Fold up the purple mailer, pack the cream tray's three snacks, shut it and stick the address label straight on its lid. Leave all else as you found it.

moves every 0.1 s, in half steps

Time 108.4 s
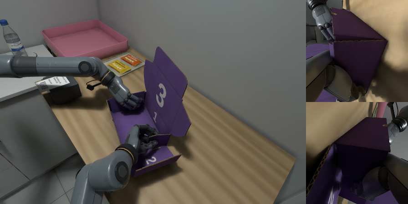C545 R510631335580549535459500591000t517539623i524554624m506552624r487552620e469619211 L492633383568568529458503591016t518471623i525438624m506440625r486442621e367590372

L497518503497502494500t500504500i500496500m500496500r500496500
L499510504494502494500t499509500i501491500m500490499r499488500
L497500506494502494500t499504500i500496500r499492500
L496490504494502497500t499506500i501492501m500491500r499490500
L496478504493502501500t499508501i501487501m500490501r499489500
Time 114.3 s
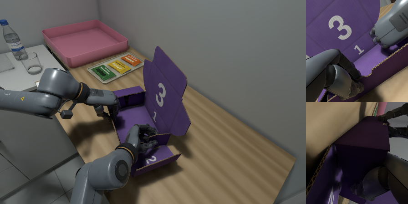C545 R510632335579551534460501592000t516539623i524554624m506552624r487552620e469619212 L473625354515599504409516461000t517463623i524449625m506448624r487448621e357604355

R503502492496510513500 L500500500500498500500m500505498
R504500490496510513500t503515495i499491496r500497498
R507500493496504510500 L504500496499496501500
R510502499499494507500 L507498490497490506500
R516504501499488504500 L511498486496484507500
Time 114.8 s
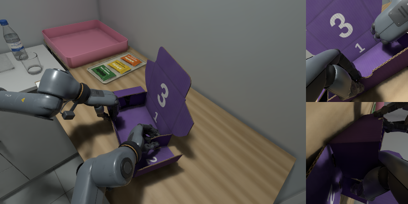C545 R512631333575558531462500592000t516538624i524553624m506552624r487552620e471618212 L473625353512599504411513456000t516463624i524450624m506448625r487448622e359606354

R518504504499484501500i499493497r500498499 L513500484496482507500t503481493r500504498
R518506504500484500500 L513500484496482507500
R517504506501484501500 L513500484496482507500
R517504506500482503500 L511500483497482506500
R517504506499482501500 L511500483497482506500i499508497
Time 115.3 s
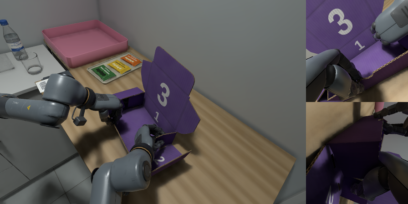C545 R517631335570558542448500586000t516538624i524554624m506552624r487551619e484613209 L476625349506600502419506442000t516464624i524450624m506448625r487448621e370610352

R516504507499482501500 L511498483496482504500
R517504509500480500500 L511498483497482503500
R517504509500480500500 L511500483499482501500
R517504509499482501500 L511500483499480501500
R514504506500486503500 L510500487499484501500
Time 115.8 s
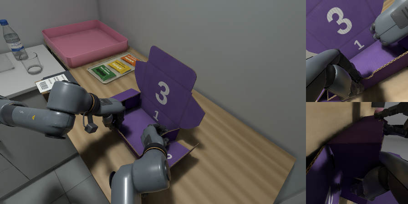C545 R521631337562558553435500576000t517538624i524554624m506552624r487551619e498604207 L479625344503600501429503429000t516464624i524450624m506448625r487448621e379613348

L506500494
hold
L500500500500498500500
hold
Lt504480493i499507497
hold
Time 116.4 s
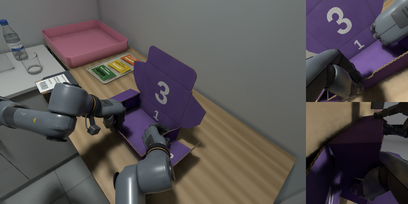C545 R522631337561558554434500575000t516538624i524554624m506552624r487551619e501602206 L479625344503600501431503428000t516464624i524450624m506448625r487448621e380614347

L501502501
L503506503e499496507
R499504499500502500500 L504506504499502501500
R500504497500506500500i499491496r500499500 L506502506497504503500
R500504494499508501500 L507502507496506504500
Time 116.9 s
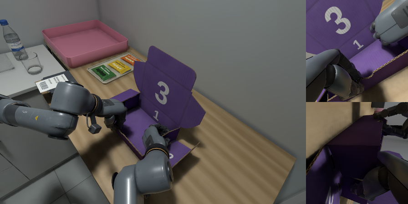C545 R522631337562558553436500577000t516538624i524553624m506552624r487552620e499603206 L480625344502600500429501429000t517464624i524450624m506449625r487448621e381613348

R501506493499508501500 L508502509496508504500
R500506492500508500500 L507502507496506504500
R500506492500510500500 L508502506496506504500
R499506496503508497500
R497506500509504492500 L504502501499502501500
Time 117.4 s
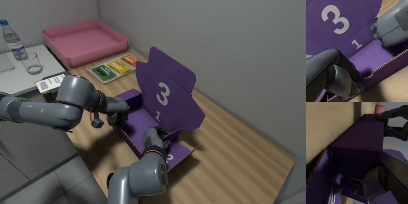C545 R522632335567555549441500581000t516538624i524553624m506552624r487552620e493607206 L481625346499600497425497433000t517464624i524450624m506449624r487448621e382612350

R497506500510504487500
R499508501509504486500
R497506503507502490500 Lt505480492i500506498m500504498r500504498
hold
hold
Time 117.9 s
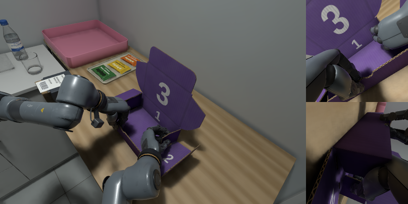C545 R522632336572548551442500582000t516538624i524553624m506552624r487552620e486611206 L481625346499600497425497434000t517464624i524450625m506449625r487448621e382612350

hold
R500504497497502506500 L503504500
R501504493491504511500 L503506500
R503502494493506513500e504500504 L504508501
R501504496494504511500 L504508501499502501500
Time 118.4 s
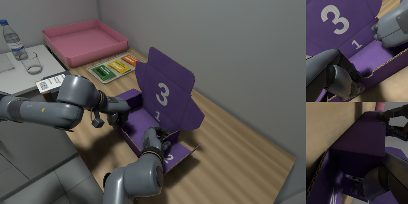C545 R522632334569555546445499583000t516538624i524552623m506552624r487552620e488610206 L481625346499600497425497434000t517464624i524450625m506449624r487449621e382612350

R499504496496502507500t503517494i500493497r500497499 L504510501497502503500
R497506497499502504500 L506510503497502503500
L506512503497502503500
R499506499 L504512501497504503500
R500506500503500497500 L504512501
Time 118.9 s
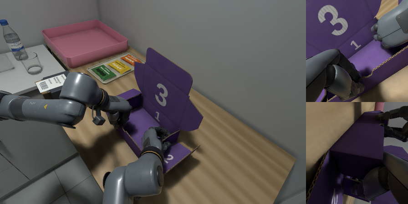C545 R522632334569557546445499584000t516538624i524552623m506552624r487552620e489610207 L482625347497600495423495437000t517464623i524450625m506449624r487449620e383611350

R499506501507500490500
R500506503507502487500
R500504503507502487500
R501504501506500492500
Rt504517494i500494498r500496498
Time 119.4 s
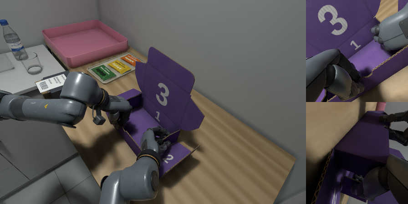C545 R522632335573548549445499583000t516538624i524552623m506552624r487553621e483612206 L482625347497600495423495437000t517464623i524450625m506449624r487449620e383611350

hold
Lt504479492m500503499
Lt503484495i500504498m500502499r500502499
L503510500t501495499i500502500m500501500r500501500
L500506500t500501500i500499500m500499500r500499500
L500504500t500501500i500499500
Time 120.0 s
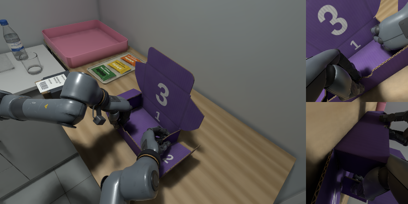C545 R522632335573549548445499583000t516538624i524552624m506552624r487552620e484612206 L482625347497600495423494437001t517466624i524449625m506449624r487449621e383611350

L500496500t500499500i500501500
L499466501t500499500i500499500m500499500r500499500
L497434503500502500500t501501500i500498500m500498500r500497500
L496426510500508497500t501508499i501489500m500490500r499493500
R501506501 L496436518500516494500t500513499i502482501m500486500r499488500
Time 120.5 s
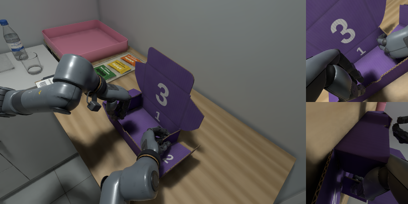C545 R522632334573548548445499583000t516538624i524552624m506552624r487552620e484612206 L482612348498600495420496440012t518471624i524444626m506442624r487443620e387610352

L494452528501526490500t499516500i502481500m500482500r499485500
L493470535501534487500t499517500i501485499m500482500r498483501
L493480541500540486500t500517500i502481499m500485500r498481501
L494486542500542483500t500517500i502480500m500483501r498479500
L494488542500542483500t500516500i502480500m500481500r499483501
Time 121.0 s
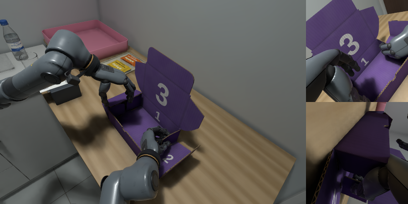C545 R522632335573548549445499583000t516538624i524552624m506552624r487552620e484612206 L480605358510599495405508471068t517497624i527413625m506414625r484413621e377607357

L493488544500544483500r499486500
L493488544500544483500t500503500
L493488544500542483500
L493488544500542483500r500499499
L494488545500542483500
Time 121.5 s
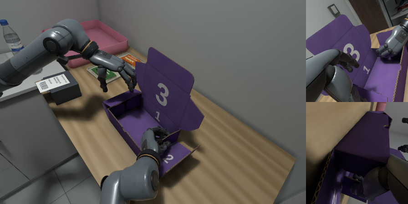C545 R522632335573548549445499583000t516538624i524552624m506552624r487552620e484612206 L478601370523597489404524511083t517503624i528404625m506403624r483403621e369603361

Rt504518494i500495498 L494490542500542483500
L491492542499542482500
L490496541496540482500
L489498542493538482500t500503500i500496500m500497500r500497500
L487502541492536480500t500508498i501492499m500491500r499494500
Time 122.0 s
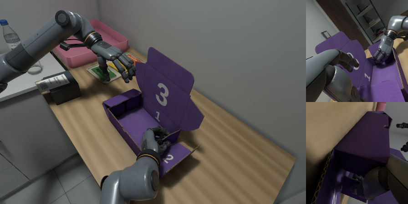C545 R522632335573548549445499583000t516538624i524553624m506552624r487552620e484612206 L476599381534591475420542544088t516505624i528401625m506401624r483401621e371599365

L487504541490534479500t500509498i501492498m500490500r499491500
L486506540489532480500i501495499
L484508541487532479500
L481512541485532479500i500499500
L483514537485528482500r500499500
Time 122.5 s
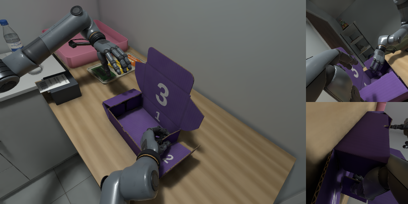C545 R522632335573548549445499583000t516538624i524553624m506552624r487552620e484612206 L472600390540580455444560557096t516513622i529394623m506393624r482394621e381596368

L490510521490516490500
L499504507497506497500
hold
hold
L500502500
hold
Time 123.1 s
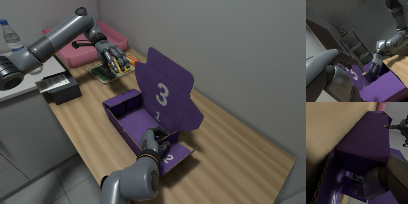C545 R522632335573548549445499583000t516538624i524553624m506552624r487552620e484612206 L471601392541576449452565559096t516513622i529394623m506393624r482393621e385594370

L507518493499498499500
L521548479496500499500
L533566468494500497500
L538564462494500497500
L537552461494500494500
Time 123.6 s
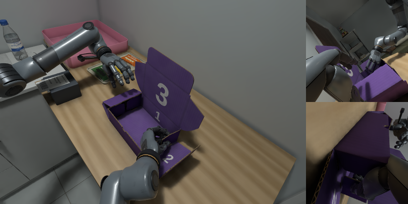C545 R521632335573548549445499583000t516538624i524553624m506552624r487552620e484612206 L477613386542573446453568556096t516513622i529394623m506393624r482393621e388599365

L536540462493500493500
L534516466487500490500
L531488472483500486500
L528472472484500487500
L530474468
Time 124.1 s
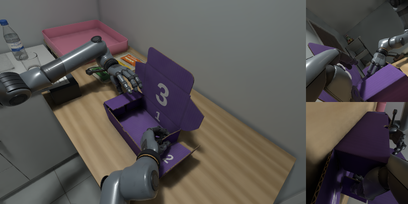C545 R522632335573548549445499583000t516538624i524553624m506552624r487552620e484612206 L486615377549562438461579547096t516514622i529394623m506393624r482393621e393603360

L526484469499498499500i499505501m500506500r501506500
L517494480503498500500i499511501m500512500r501512500
Ri500495498r500495497 L509500492506496500500i499511501m500512500r501512500
L506504497508496503500i499512500m500512500r501512500
L503506500508496503500i499512500m500512500r501512500
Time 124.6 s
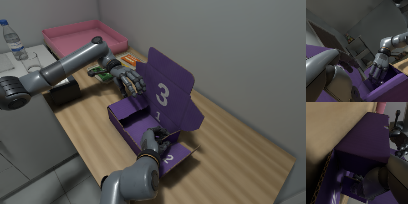C545 R522632335573549549445499583000t517538624i524553624m506552624r487552620e484612206 L490613372550564442459577549091t516515621i528408625m506407624r483407621e392605358

L501506499507496501500t500494502i500499500m500499500r500503500
L501508499508496503500t500491502i500497500m500496500r500499500
Rt504518493r500497498 L503508500508496503500t500489503i500500501m500499500r500499500
L503506500510496501500t500490503i500504500m500504500r500504500
L503506500508496500500i500504500
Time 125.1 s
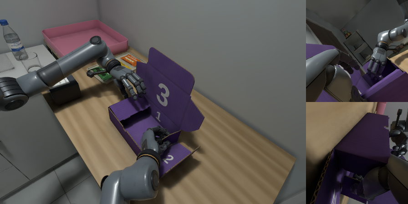C545 R522632335573549548445499583000t517538624i524553624m506553624r487552620e484612206 L490615372551570449455572554079t516506624i527412625m506410624r484412621e390606357

L503506500507496501500r500504500
L501506499508498503500t501495501i500501500m500501500
L501506499508498503500i500502500m500501500r500502500
L504508499507496501500t501496501m500501500
L504506499506496500500m500502500r500501500
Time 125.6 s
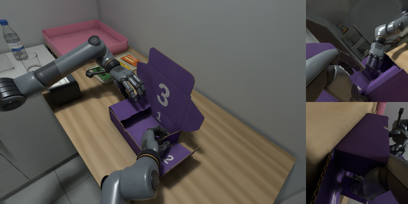C545 R522632335573549548445499583000t517539624i524554624m506553624r487552619e484612206 L491616372551574456452566558072t517502625i527415625m506413625r484417621e388606357

L501504499t500496500i500501500r500501500
hold
L501502499500500500500r500501500
Lt500496500i500502500m500501500r500501500
Lr500502500
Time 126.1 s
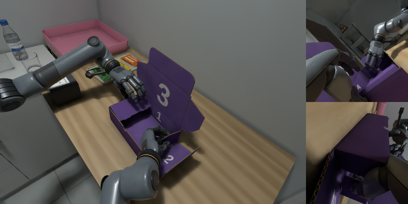C545 R522632335573549548445499583000t517539624i524554624m506553624r487552619e484612206 L491617372551575458451565558069t516501624i527417625m506414625r484418621e387607357

Lm500502500
Lt501495501i500502500m500502500r500502500
hold
Lm500502500r500502500
Lt501495500r500501500
hold
Lt501495500i500501500r500501500
Lt501494500i500502499m500501499r500502500
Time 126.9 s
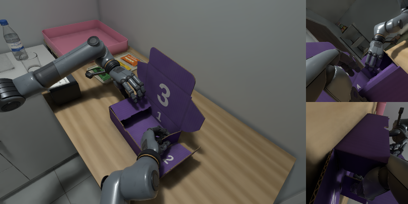C545 R522632335573549549445499583000t517539624i524554624m506553624r487552619e484612206 L491617372551575458452565558065t516499624i527419625m506418625r485421621e387607357

hold
Lt501493501i500502500m500502500r500502500
Lt501493500i500502500m500502500r500502500
Lr500502500
L506504497508500506500m500501500
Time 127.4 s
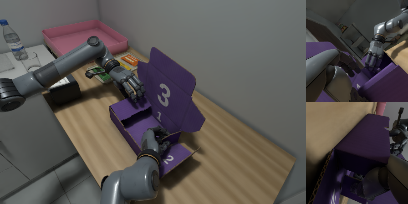C545 R522632335573549549445499583000t517539624i524554624m506553624r487552619e484612206 L491617372550576459451564559059t516497624i526423624m506420624r485424621e387606357

Rr500498499 L511512497521500513500
L514516497530500516500
L514518497532500519500t501492500i500503500m500503500r500503500
L513518499531500517500i500504500m500504500
L511518500530500516500t500493500i500504500m500504500r500504500
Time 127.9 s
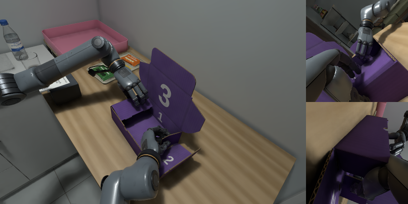C545 R522632335573548548445499584000t517539624i524554624m506553624r487552619e484612206 L493622373537591482443538573051t517492623i526426624m506424624r485427621e388603360

L508518500524500516500t500493500i500504500m500504500r500504500
L506516503518500513500t500492500i500504500m500504500r500504500
L504516504514500511500t500492500i500505500m500504500r500504500
L503514506513500510500t500491500i500505500m500504500r500504500
L501514504513500510500t500489499i500506499m500505500r500504500
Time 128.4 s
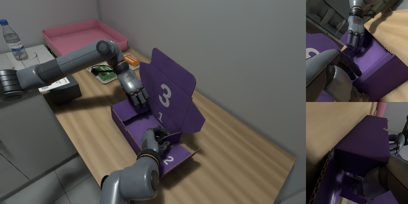C545 R522632335573548548445499584000t517539624i524554624m506553624r487552619e483612206 L494626374528596496440521578040t517486624i526431625m506429624r486433621e390601363

L501516504514500511500t500489499i499507499m500505500r500504500
Rt502517494 L503512503510500507500t501488499i499507499m500505500r500504500
Lt501488498i499507498m500505499r500504500
Lt501487498i499507499m500505499r500504500
L501504499500500500500t501486498i500507499m500505499r500504500
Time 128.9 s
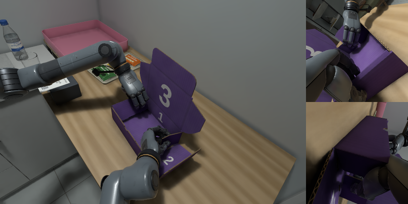C545 R522632335573549548445500584000t517539624i524554624m506553624r487552619e483612206 L494628375523597503439512579024t516479623i525440623m506438623r486440621e391600364

Lt501491499i500503500m500502500
Lt501493499i500501500
L504504496t501496500i500499500
L507514499508502509500t501498500i500500499
L510524504517506517500t500499500i500501500r500499500
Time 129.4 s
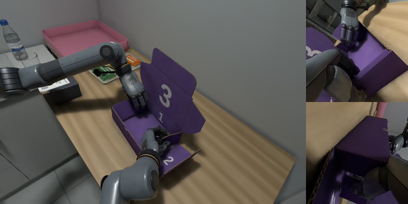C545 R522632335573548548445499584000t517539624i524554624m506553624r487552619e484612206 L494629375519598507440506580023t516479623i525440623m506440623r486442621e391599364

L511530509518506521500t500500499i500499500m500499500r500498500
Rr500499500 L510528510520506520500t500497500i500495501m500500501r500503500
L506516509513504513500t501498500m500502501r500505500
L500504506m500503501r500505500
L496500507499498499500m500504500r500499500
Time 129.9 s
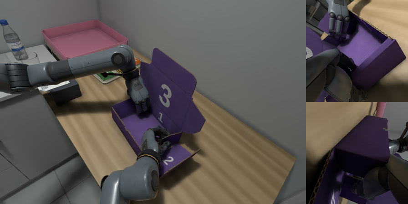C545 R522632334573549548445499584000t517539624i524554624m506553624r487552620e483612206 L496634377508598517443490582023t517478623i525436624m506441625r487444622e398596366

L494498508496498496500i500499500m500505500
L497498508493500496500t500494500i500501500m500501500r500499499
L497500506490500493500t501482496i499507498m500504497r500502499
L497500506490500493500t502473492i499513496m500508496r500504498
L499500504489500491500t503473490i499514495m500510495r500505498
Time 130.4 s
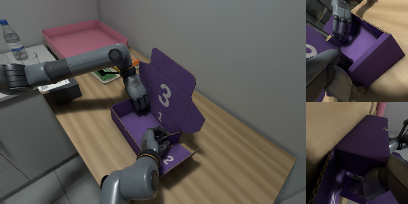C545 R522632335573548548445499584000t516539624i524554624m506553624r487553620e483612206 L494634379513599510443499582010t517468622i525442623m506442625r487443621e396596366

L501500501489500491500t503475491i499512496m500512495
L501498499489500491500r500506498
L500498500490500493500
L499500501490500493500t504477491m500511495
L500500500492500494500r501507497
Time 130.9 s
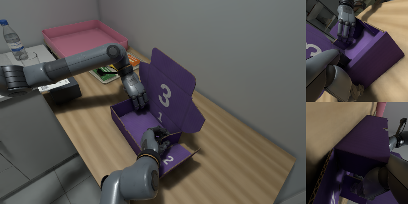C545 R522632335573548548445499583000t517539624i524555624m506553624r487552620e483612206 L494634379520598501443511582007t516467621i524443623m506443625r487443621e394598365

Li499511496
hold
L503498497500498500500
hold
hold
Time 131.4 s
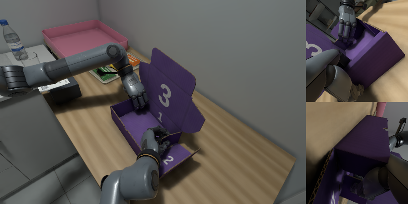C545 R522632335573548548445499584000t516539624i524555624m506553624r487552620e483612206 L494633379520598500443511581007t516467622i524444623m506443625r487443621e394598365

L500500497510498487500
L497502494520498477500t504481494i499508496m500510495
L493502493524496473500t504483495i500507497m500509495r500506497
L494502494526496472500t504485496i500506498m500508496
L494502494527496473500t504485495i500504498r500505498
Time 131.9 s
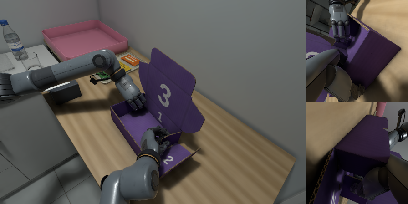C545 R522632335573549548445499584000t516539624i524554624m506553624r487553620e483612206 L494634379537592517443508582008t517468622i524444623m506444625r487444620e384603361

L494504494527496473500t503486495m500507496r500504499
L496504496524496473500t503486496
L496504496523498475500t502487496i500503499m500506497
L499506499518498479500r500504498
L500508500513498484500
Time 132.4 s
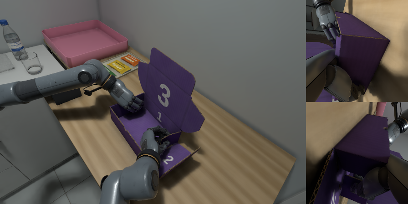C545 R522632335573549548445499583000t517539624i524554624m506553624r487553620e484612206 L493634378556574537442503581008t518468622i524444622m506444625r487445621e373609354

L501510501509500489500
L501512501507500490500
L503516503507500487500r500503499
L503520503509500486500t500487496
Lt499486496m500504498r500501500
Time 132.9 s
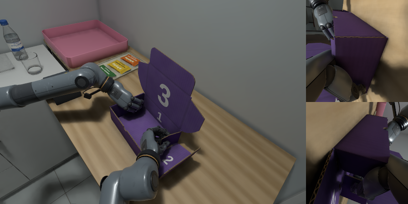C545 R521632334573548548445499584000t516539624i524554624m506553624r487553620e483612206 L494633379560568542441503580007t520469623i524445622m506445624r487446620e370610351

L500524503506502492500
Lt499484495i500504499m500506498
hold
L501522501
Rm500492496
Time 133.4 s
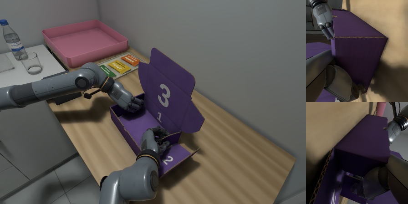C545 R521632334573548548445499584000t517539624i524554624m506553624r487553620e483612206 L494633379559569542440502580005t520468623i524446622m506446624r487445621e370610351

Lt499487496i500502500
L501526501t498490497i500500501m500504498
L501528501t498492498i500499501m500503499
L501530501t498494498i500498500
L501532501t498494499i500498500m500502499
L501532501t498495499
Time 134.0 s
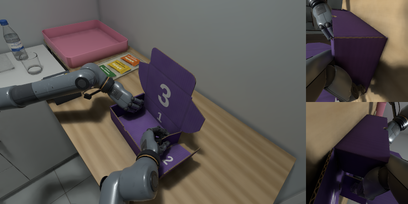C545 R521632334573548548445499584000t516539624i524554624m506553625r487553620e483612206 L494634379559568542440502580007t519469623i524444623m506446624r487446621e371610351

Lt499495499
L500530503t500495499i500499500
Li500499501r500499500
Lt500497499m500501499r500499500
Lt500499500i500501500m500501500r500501500
Lt500501500i500501499m500499500r500501500
Lt500501500i500499499m500498500r500499500
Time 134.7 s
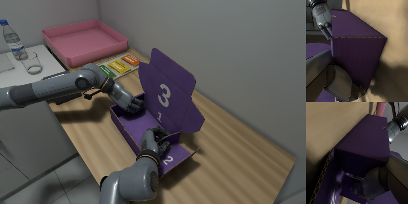C545 R521632334573548548445499584000t516539624i524554624m506553625r487553620e483613206 L494634378560568542441503580010t518471623i524444623m506446624r487446620e371611351

Lt500501500i500497500m500497500r500497500
Lt500502500i500496500m500497500r500496500
Li500498500
hold
Lt500499500i500498501m500495500r500495500
Lt500498500i500497501m500493500r499494500
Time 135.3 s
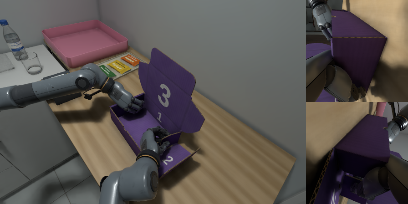C545 R521632334573548548445499584000t517539624i524554624m506553625r487553620e483613206 L494634378560568542441503581016t517473623i525440623m506442624r486441620e371610351

L499528504t499500500i500495501m500492500r499493500
L499522504501502493500t499506500i501490501m500489501r499490501
L497516506499502493500
L497506506497502494500m500495500
L497498506496502496500t500501500i500499500m500499500r500499500
